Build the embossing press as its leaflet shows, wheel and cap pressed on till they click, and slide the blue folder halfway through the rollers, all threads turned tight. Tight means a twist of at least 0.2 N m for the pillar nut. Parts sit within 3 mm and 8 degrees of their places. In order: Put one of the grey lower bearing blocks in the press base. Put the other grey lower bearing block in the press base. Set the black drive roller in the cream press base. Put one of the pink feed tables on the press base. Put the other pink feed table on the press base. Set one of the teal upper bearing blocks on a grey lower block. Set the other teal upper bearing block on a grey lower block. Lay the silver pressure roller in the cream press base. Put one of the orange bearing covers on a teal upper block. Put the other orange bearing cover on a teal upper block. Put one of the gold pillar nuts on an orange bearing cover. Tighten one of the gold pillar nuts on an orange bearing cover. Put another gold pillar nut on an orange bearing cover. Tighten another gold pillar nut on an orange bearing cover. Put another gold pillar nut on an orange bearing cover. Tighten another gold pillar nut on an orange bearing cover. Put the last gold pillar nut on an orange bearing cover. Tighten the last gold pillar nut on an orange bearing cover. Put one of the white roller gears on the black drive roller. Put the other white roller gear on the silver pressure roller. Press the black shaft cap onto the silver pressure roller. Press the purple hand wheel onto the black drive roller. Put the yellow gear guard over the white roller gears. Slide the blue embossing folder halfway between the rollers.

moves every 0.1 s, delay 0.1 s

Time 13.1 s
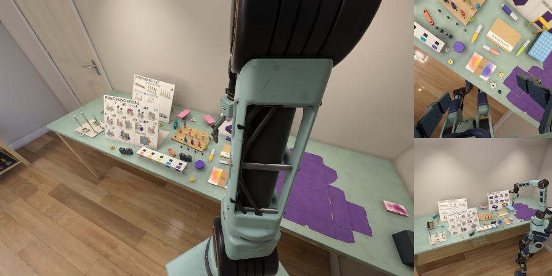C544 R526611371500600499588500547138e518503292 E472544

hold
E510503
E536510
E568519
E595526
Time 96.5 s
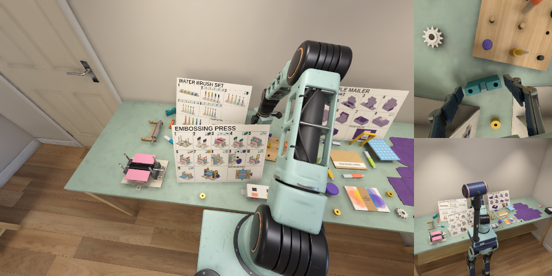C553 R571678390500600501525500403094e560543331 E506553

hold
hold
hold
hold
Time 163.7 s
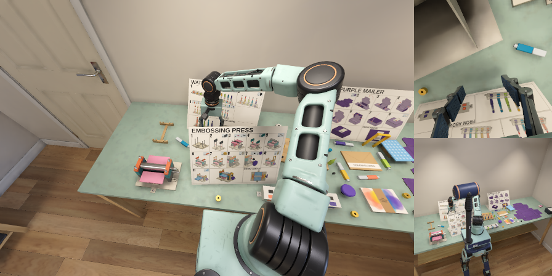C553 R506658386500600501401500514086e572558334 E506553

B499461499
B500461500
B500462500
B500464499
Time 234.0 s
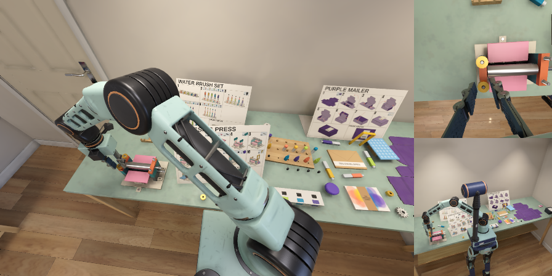C553 R402654329500600500598500521032e475543303 E506553

R500501499499442500500
R500500500500442500500
R500500500500442500500
R500500500500442500500
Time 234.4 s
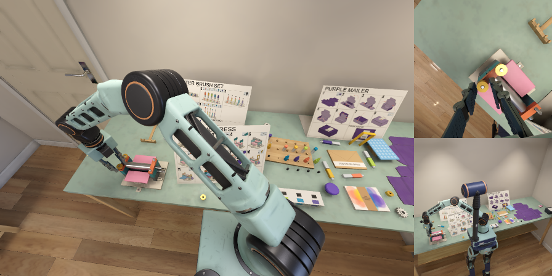C553 R402654328500600500546500589032e479545309 E506553

R500500500500442500500
R500501499500442500500
R500501500500442500500
R500500500500442500500e507510512
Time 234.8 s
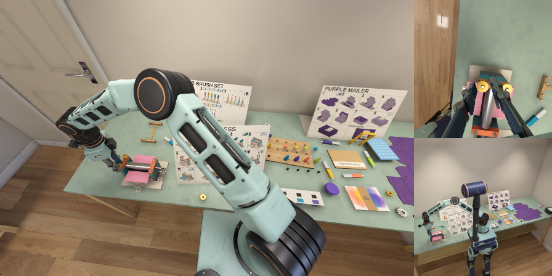C553 R402654328500600500451500587032e482549315 E506553

R500500500500442500500
R500500500500442500500
R500500499500442500500
R500500499500442500500
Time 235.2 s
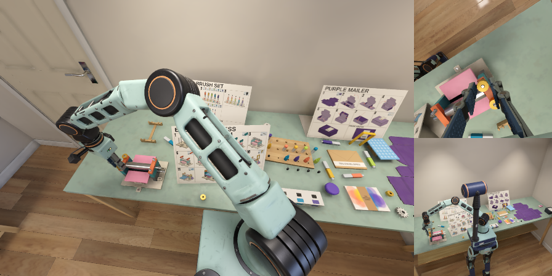C553 R402654328500600500404500528032e484553319 E506553

R500501499500441500500e505512510
R500501500500442500500
R500501500500446500500
R500500500500466500500
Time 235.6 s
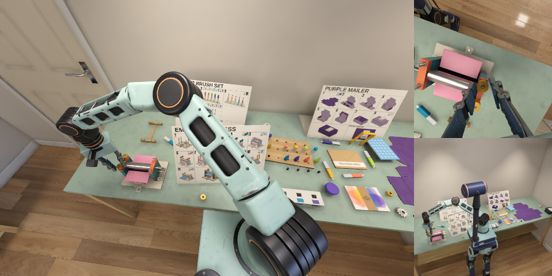C553 R402654328500600500418500443032e486557323 E506553

R500500500500489500500
hold
hold
R500500500500525500481
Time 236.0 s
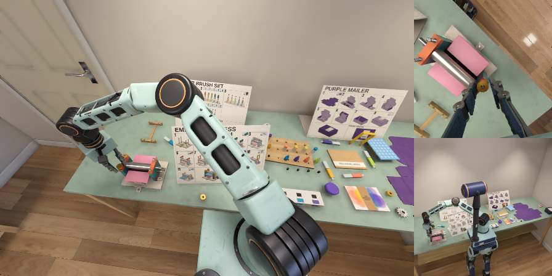C553 R402654328500600500439500421032e486558324 E506553

R500500500500549500500e498493495
R500499500500558500500
R500500500500559500500
R500500500500558500500
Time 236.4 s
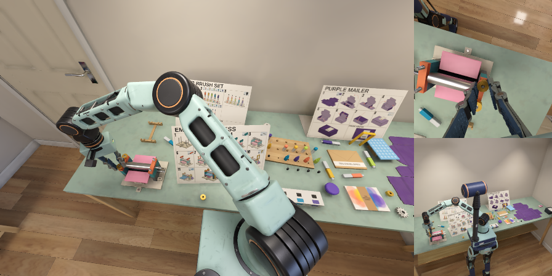C553 R402654328500600500402500479024e485555321 E506553

R500500500500558500500
R500500500500558500500e496492492
R500499500500558500500
R500499500500559500500
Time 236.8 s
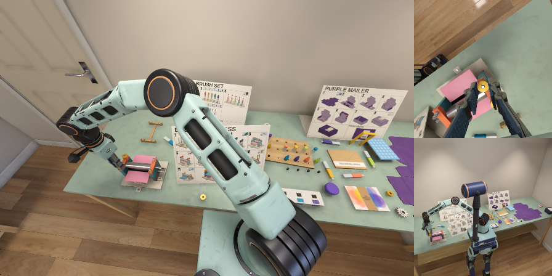C553 R402654328500600500415500553023e483551318 E506553

R500499500500558500500
R500499500500558500500
R500499501500558500500
R500499501500558500500
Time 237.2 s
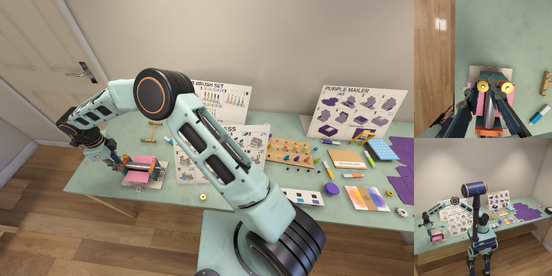C553 R402654328500600500487500599023e481547313 E506553

R500499501500559500500e494494490
R500499501500558500500
R500499501500558500500
R500499501500558500500
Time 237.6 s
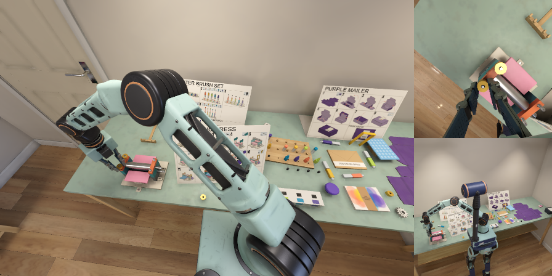C553 R402655328500600500570500572023e478545307 E506553

R500499501500558500500
R500499501501558500500
R500498501501558500500
R500498501500557500500
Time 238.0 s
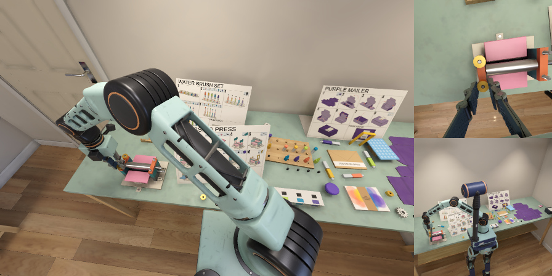C553 R402655328500600499600500492023e474542301 E506553

R500498502500557500500e494498488
R500498502501558500500
R500498502501559500500
R500498502501558500500
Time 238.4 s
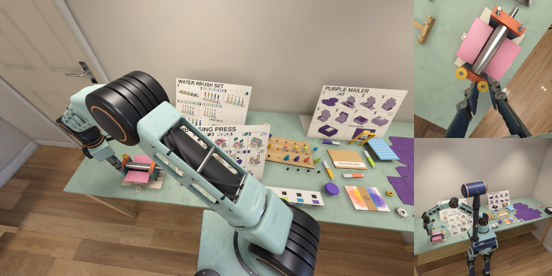C553 R402655328500600499557499418023e471541295 E506553

R500498502501554500500
R500498502501534500500
R500498502501512500500
hold
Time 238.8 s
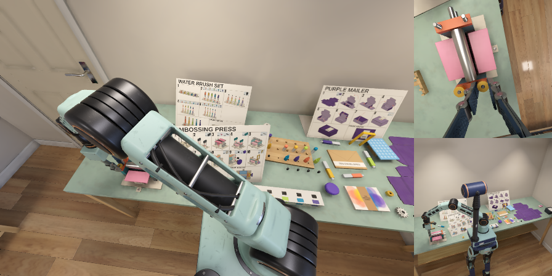C553 R402655328500600499488499401023e469541290 E506553

hold
R500500500500500500500
hold
hold
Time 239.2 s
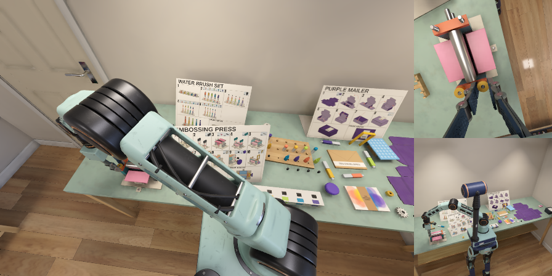C553 R402655328500600499485499401023e468541290 E506553

hold
R500499501501474500510
R500498502501450500509
R500498502500442499500
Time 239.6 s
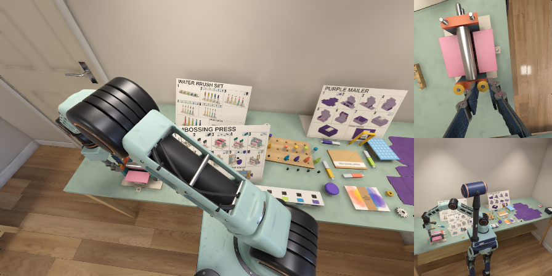C553 R402655328500600500512500401026e469541291 E506553

R501500500500442499500
R500501499500442500500
R500500499500441500500
R500500499500442500500
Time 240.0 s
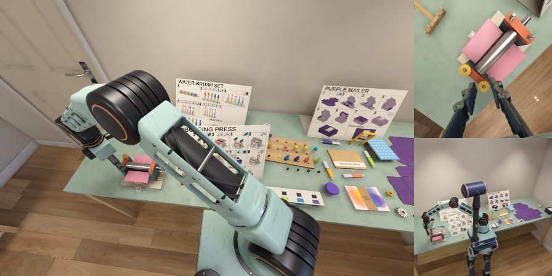C553 R402654328500600500584500446032e472541297 E506553

R500501499500442499500
R500500500500442499500
R500500500499442500500
R501501500499442500500
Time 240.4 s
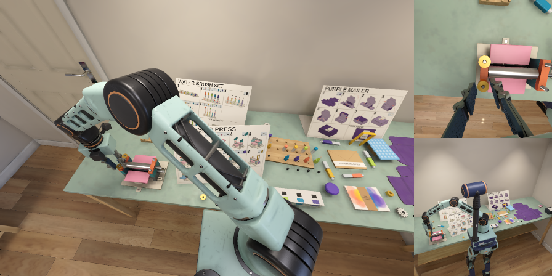C553 R402654328500600500595500531032e475543302 E506553

R501501500500441500500e509506516
R500500499500442500500
R500500500500443500500
R500500500500442500500
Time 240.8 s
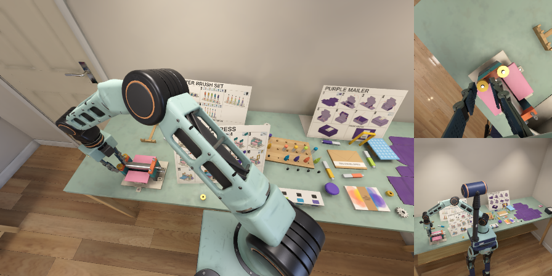C553 R402654328500600500536500593032e479545309 E506553

R500500500500442500500
R500500499500442500500
R500501499500442500500
R500501500500443500500
